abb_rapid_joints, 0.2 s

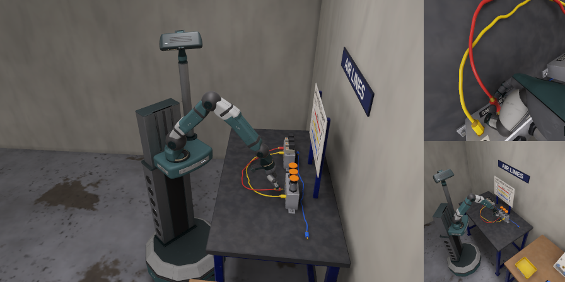R joints -31 34 106 14 -118, 579 268 49, 80 -14 -59, -42 56 -71, 3, tips 18 34 106, 19 59 108, 6 45 62. Torso joints 620. Base. Camera 1401 -788 1190, -67 52 -53, 63 77 -5
MoveAbsJ [-30.9,33.7,106.0,14.0,-118.4], vmax, fine, tool0;
g_MoveTo 3.0;
Set_thumb [17.9,33.9,105.5];
Set_index [19.5,59.0,107.5];
Set_middle [6.2,44.9,61.8];
Set_torso [620.1];
Set_base [0.0,0.0,0.0];

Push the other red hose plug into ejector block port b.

MoveAbsJ [-31.1,34.7,104.3,14.6,-118.0], vmax, fine, tool0;
g_MoveTo 0.0;
Set_thumb [18.3,41.0,101.8];
Set_index [20.6,48.7,101.4];
Set_middle [6.2,44.8,61.9];
